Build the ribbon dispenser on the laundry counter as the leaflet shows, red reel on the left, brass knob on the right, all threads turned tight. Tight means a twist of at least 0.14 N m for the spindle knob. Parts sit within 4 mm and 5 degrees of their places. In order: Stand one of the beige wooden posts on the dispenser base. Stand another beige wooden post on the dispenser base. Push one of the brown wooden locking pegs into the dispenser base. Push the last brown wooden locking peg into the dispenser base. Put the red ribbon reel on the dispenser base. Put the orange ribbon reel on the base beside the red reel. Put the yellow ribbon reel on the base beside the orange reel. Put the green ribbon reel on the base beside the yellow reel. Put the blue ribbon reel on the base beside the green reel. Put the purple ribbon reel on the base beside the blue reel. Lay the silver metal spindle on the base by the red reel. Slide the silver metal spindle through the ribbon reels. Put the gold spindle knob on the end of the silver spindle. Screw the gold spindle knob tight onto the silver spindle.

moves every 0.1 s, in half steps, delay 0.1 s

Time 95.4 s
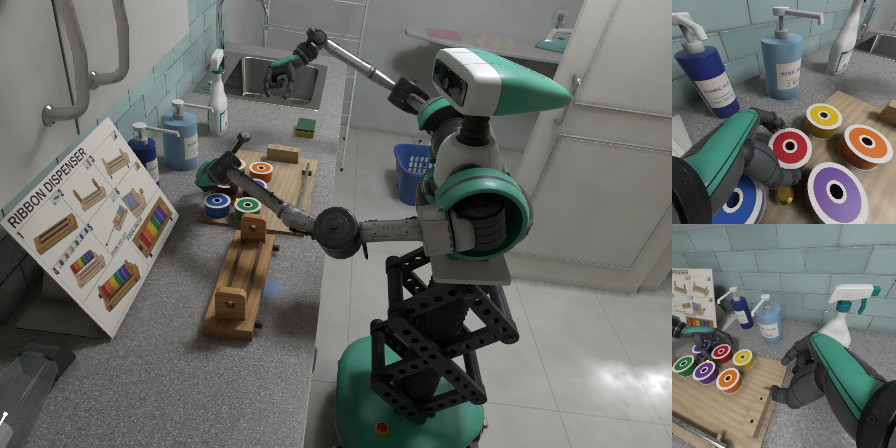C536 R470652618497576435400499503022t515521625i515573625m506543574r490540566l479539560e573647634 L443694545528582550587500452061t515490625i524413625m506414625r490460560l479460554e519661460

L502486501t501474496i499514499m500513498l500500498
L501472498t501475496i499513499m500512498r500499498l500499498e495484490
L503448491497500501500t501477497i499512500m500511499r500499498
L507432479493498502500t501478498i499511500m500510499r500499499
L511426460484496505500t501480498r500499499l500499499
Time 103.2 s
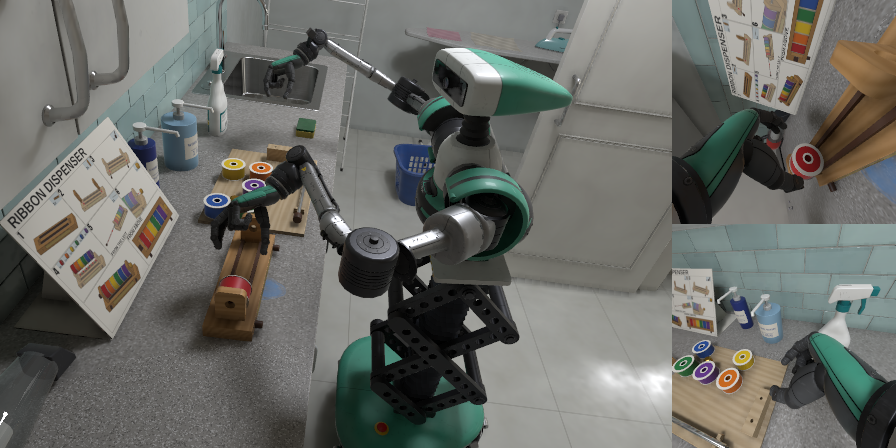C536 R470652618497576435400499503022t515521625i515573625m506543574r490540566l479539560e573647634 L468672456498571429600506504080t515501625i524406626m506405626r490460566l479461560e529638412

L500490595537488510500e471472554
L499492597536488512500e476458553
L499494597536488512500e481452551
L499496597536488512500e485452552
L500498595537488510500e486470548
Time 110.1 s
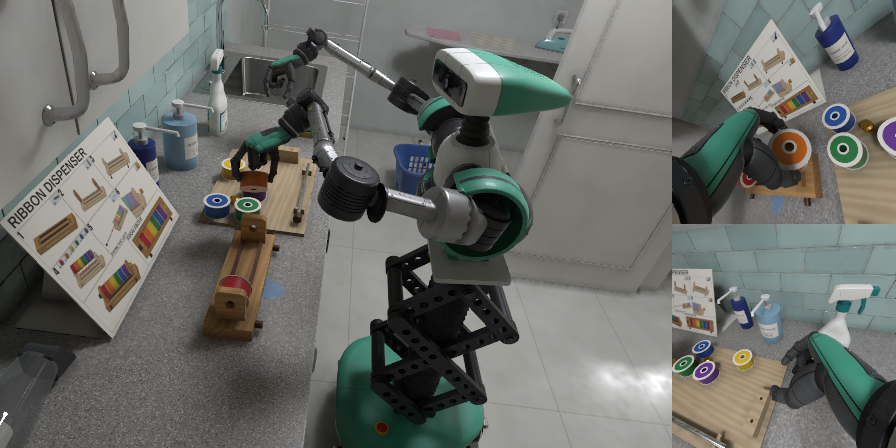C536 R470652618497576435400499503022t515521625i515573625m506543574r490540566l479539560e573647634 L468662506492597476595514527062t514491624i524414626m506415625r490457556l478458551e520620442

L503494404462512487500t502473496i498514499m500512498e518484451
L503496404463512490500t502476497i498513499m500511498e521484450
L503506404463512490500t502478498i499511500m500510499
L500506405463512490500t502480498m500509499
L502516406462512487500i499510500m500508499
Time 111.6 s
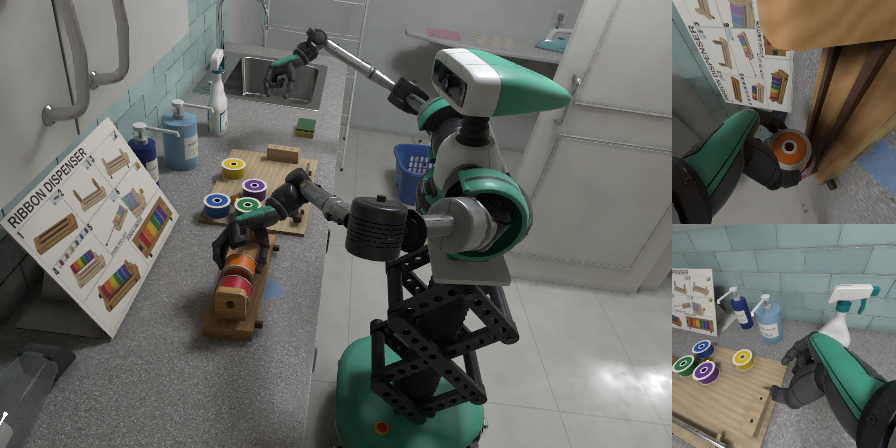C536 R470652618497576435400499503022t515521625i515573625m506543574r490540566l479539560e573647634 L469682448496557418600500495062t515492624i524414625m507415625r490457556l478458551e530622415

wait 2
Lt501473496i499515499m499513498
Lt502471496i498516499m499514498
Lt502470495m500514497
Lt502471495
hold
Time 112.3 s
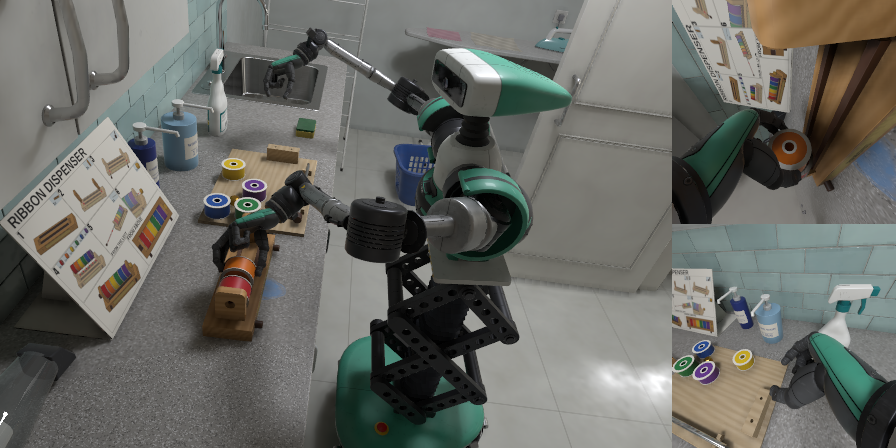C536 R470652618497576435400499503022t515521625i515573625m506543574r490540566l479539560e573647634 L469682448496557418600500495062t515491624i524414626m506415625r490457556l478458551e530622414

L500500500t501473496i499515499m500513498
L501502498t501474497m500512498
L500506494498498499500t501476497i499513499m500511498
L499510491t501478497i499512499m500510498
L499510491t501479498
L500508494t501480498i499511499m500509498
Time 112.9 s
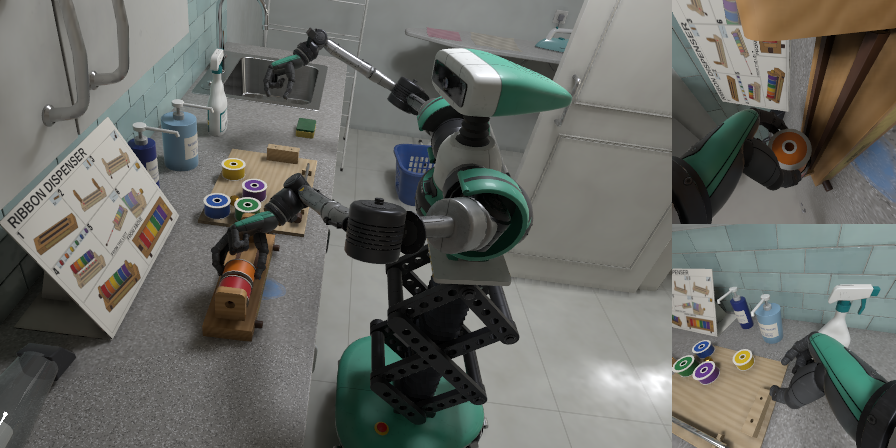C536 R470652618497576435400499503022t515521625i515573625m506543574r490540566l479539560e573647634 L469684447497557418600500496062t515492624i524414625m506415625r490457556l478458551e530623414

L501508496m500508499
L501506498t501480498e496494505
L500504500e498494506
hold
Lt501479498m500509499
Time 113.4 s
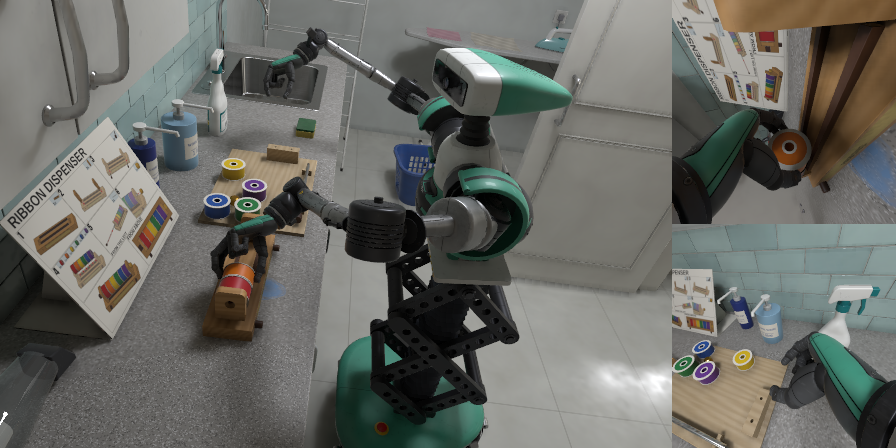C536 R470652618497576435400499503022t515521625i515573625m506543574r490540566l479539560e573647634 L468686446497557418600500496062t515492624i524414625m506415625r490457556l478458551e530623415

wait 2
Lt501489500i499506500m500505500
Lt501500500i500501500m500501500
Lt500501500i500499500m500499500
Lt500501500i500498500m500498500
Lt500501500i500498500m500498500
Lt500502500i500497500m500497500
Lt500508500i500493500m500492500r500501504l500501503
Lt500507500i500494500m500494500
Lt501505500i500497500r500502507l501502506
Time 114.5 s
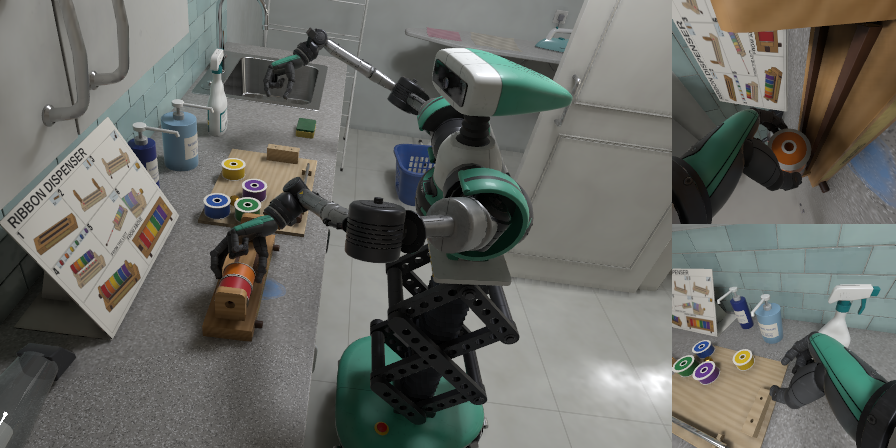C536 R470652618497576435400499503022t515521625i515573625m506543574r490540566l479539560e573647634 L469686446497557418600500496072t514496624i524409625m506410625r490457556l478458551e530623415

Lt501501500
Lr500500504l500500503
Lr500500502l500500502
Lr500500502l500500502
hold
Lr500500502
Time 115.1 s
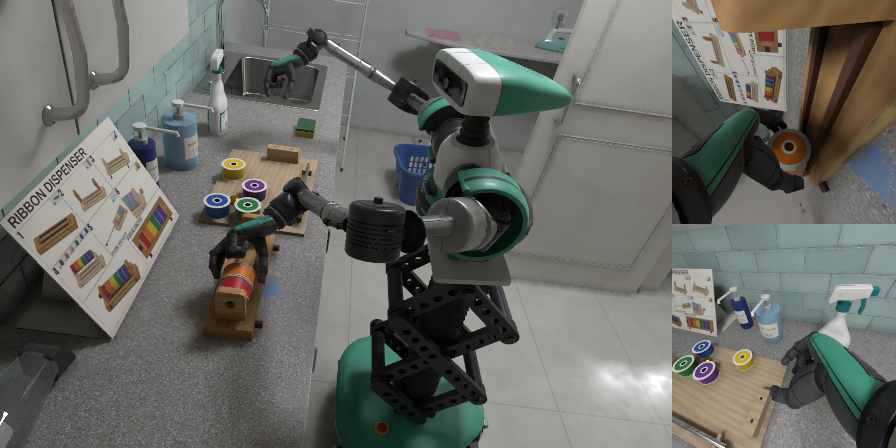C536 R470652618497576435400499503022t515521625i515573625m506543574r490540566l479539560e573647634 L469686446497557418600500496080t515501624i524406625m506406625r490459565l479460559e530623415

L500494500r500501501l500501501
L501482503
L500466513
L499450529504500499500
L494444551515498501500
L489448572525498500500
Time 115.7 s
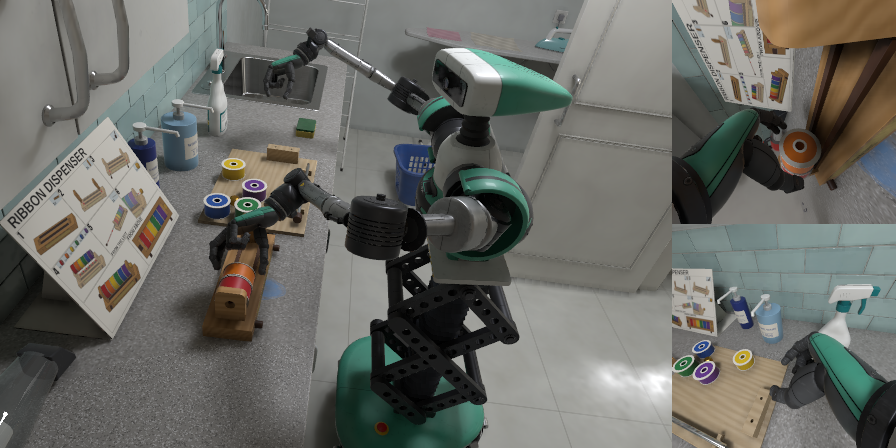C536 R470652618497576435400499503022t515521625i515573625m506543574r490540566l479539560e573647634 L468680449497558418600500496080t515501624i524406625m506406625r490460566l478461560e530621415

L485460588532500500500e484486535
L483472595538500500500e481494538
L480480597540500501500e482500536
L481488595540500499500e480504540
L481492595540500499500
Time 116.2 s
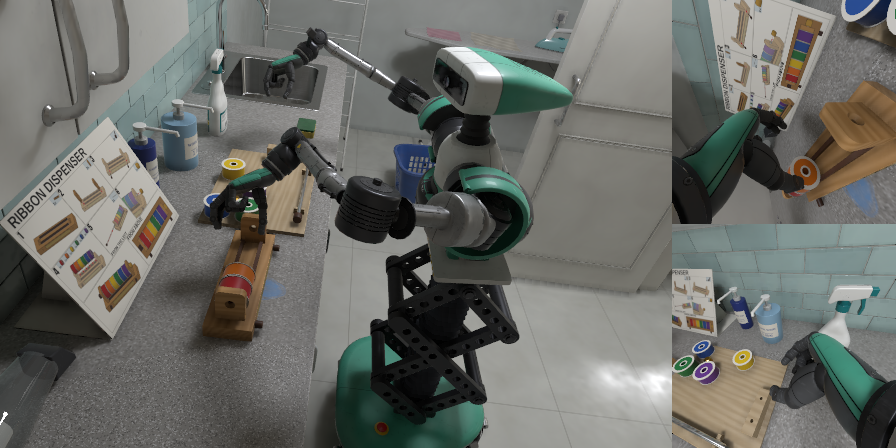C536 R470652618497576435400499503022t515521625i515573625m506543574r490540566l479539560e573646634 L464671472498578438600501498080t515501624i524406625m506406625r490460566l478461560e526618424

L480492597540500501500
L481496595540500501500
L481498595540500501500
L481502595542498499500e485514539
L479504594542498501500
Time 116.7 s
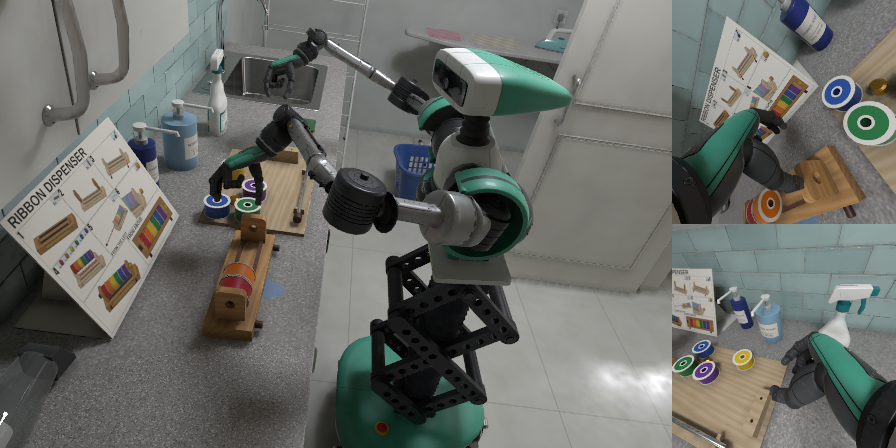C536 R470652618497576435400499503022t515521625i515573625m506543574r490540566l479539560e573647634 L459670498499595469600501499080t515501624i524406625m506406625r490460566l478461560e521622434

L479506594540500501500
L481508595540500501500
L481510595542500501500
L479512594542500501500e492526535
L479514594540500501500
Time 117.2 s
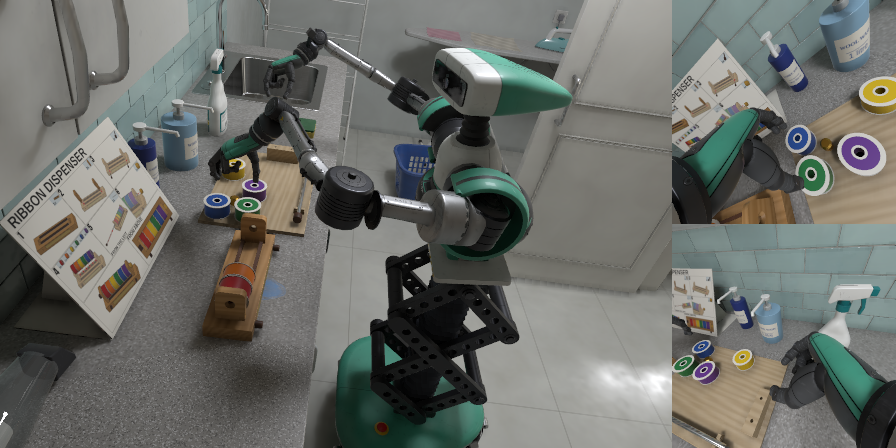C536 R470652618497576435400499503022t515521625i515573625m506543574r490540566l479539560e573647634 L454672525500600505600500500080t515501624i524406625m506406625r490460566l478461560e517628445

L479516594540498501500
L479522594542498501500
L479524594542500501500
L480528592539500503500
L480536590535498501500e504540556
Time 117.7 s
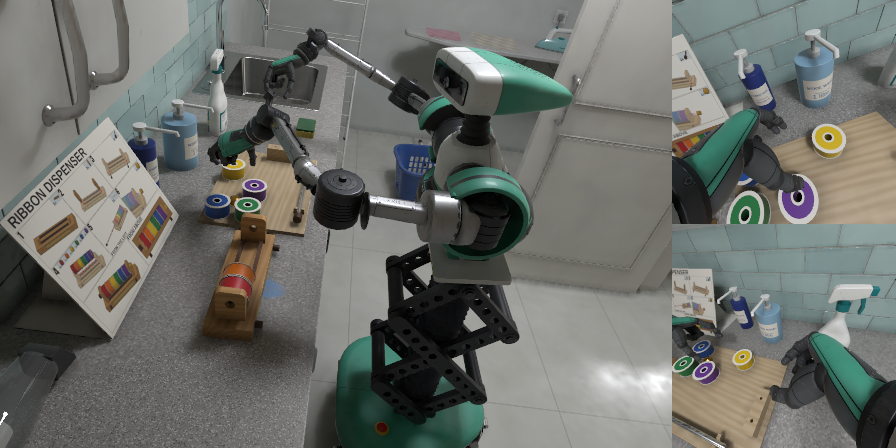C536 R470652618497576435400499503022t515521625i515573625m506543574r490540566l479539560e573646634 L449676551500592540600499501080t515501624i524406625m506406625r490460566l478461560e516637457

L484538579527498501500e508532558
L489536558516500501500
L493524534508500503500
L498514512
hold
